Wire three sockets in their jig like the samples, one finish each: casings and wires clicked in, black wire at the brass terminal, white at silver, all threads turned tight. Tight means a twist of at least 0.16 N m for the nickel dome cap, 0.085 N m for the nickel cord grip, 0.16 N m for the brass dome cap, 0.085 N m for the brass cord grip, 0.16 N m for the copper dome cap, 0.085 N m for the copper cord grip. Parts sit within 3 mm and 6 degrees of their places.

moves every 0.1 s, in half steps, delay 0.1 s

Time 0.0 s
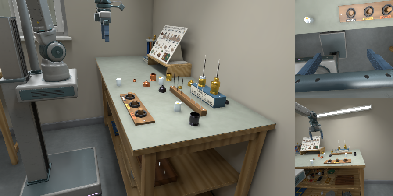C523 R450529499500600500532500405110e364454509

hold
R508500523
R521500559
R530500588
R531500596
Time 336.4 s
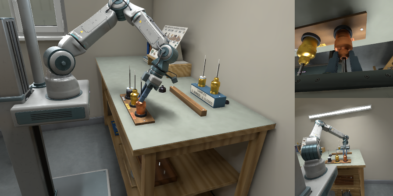C523 R496587445450587497507500400024e470490503

R503508504500632500500e539516448
R503506504500634500500e526506455
R503504504499632502500
R500504504501632503500e504492475
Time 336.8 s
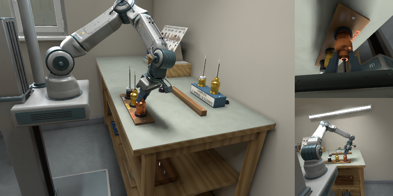C523 R497587446467587536427501431025e478493493

R503504504501626503500
R503504504504610502500e491488500
R502504505504572502500
hold
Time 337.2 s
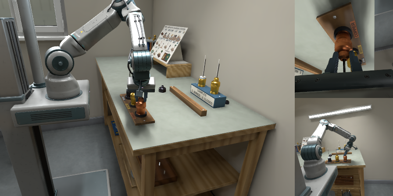C523 R497587446503587549400502503025e477490490

R501504503501510503500
hold
hold
R501498503
R501494503502504501510
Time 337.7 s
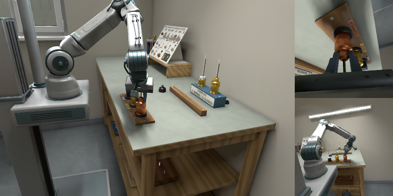C523 R497587446505587549400501509024e476490490

R501492503502502501507
hold
hold
R501498498
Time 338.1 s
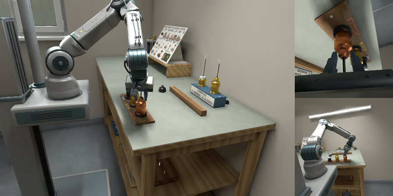C523 R497586447505587550400500509031e475490491

R500498500500502500500
hold
hold
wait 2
R500500500500486500500
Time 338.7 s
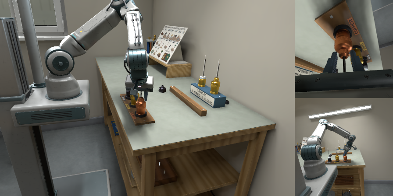C523 R497586447505587550401500510031e475489491

R500500500500470500500
R500500500500456500500
R498500499500450500500e510512498
R498500499500448500500
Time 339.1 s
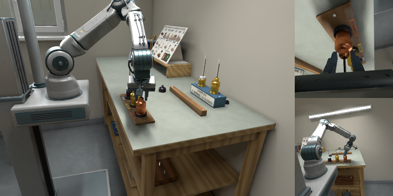C523 R497586446499587550400500497031e476490490

R498500499500448500500
R498500499501454498500
R498500499500464500500e503508506
R498500499500478500500
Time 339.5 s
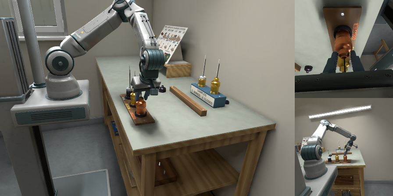C523 R497586446479587545409500458031e477491490

hold
hold
hold
hold
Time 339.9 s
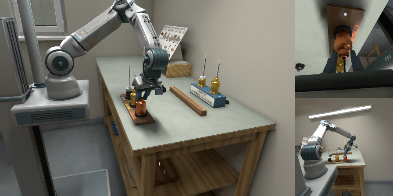C523 R497586446475587543414500449031e478492490

R502500501500500500497
R502498501500500500483
hold
hold
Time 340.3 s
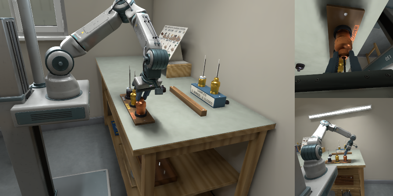C523 R497586446475587543414500449024e478492490

hold
R499500502500510500500
R499500502500518500500
hold
R500502500500506500500
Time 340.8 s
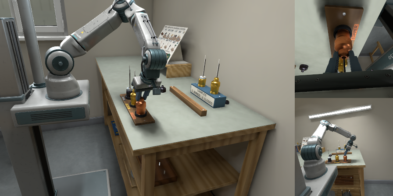C523 R497586446478587545410500456024e477492490

hold
hold
R502502501500514500500
R502502501500526500500
R502502501500522500500
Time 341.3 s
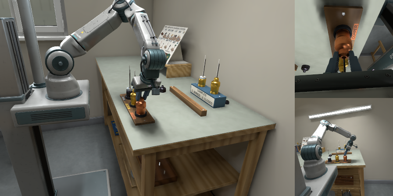C523 R497586446480587546409500459024e477492490

hold
hold
R500500500500504500510
R500500500500504500508
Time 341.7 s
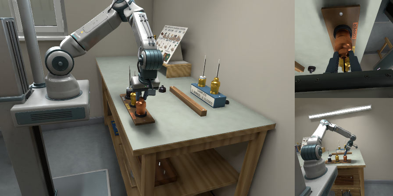C523 R497586446484587547406500467024e477491489

hold
hold
hold
hold
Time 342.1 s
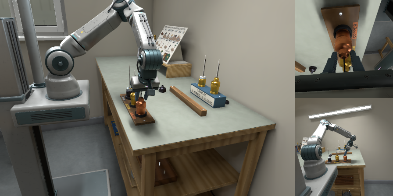C523 R497586447484587547405500468032e477491489

R505484491e500500500
R507466483
R508456477
R513458480500498500500
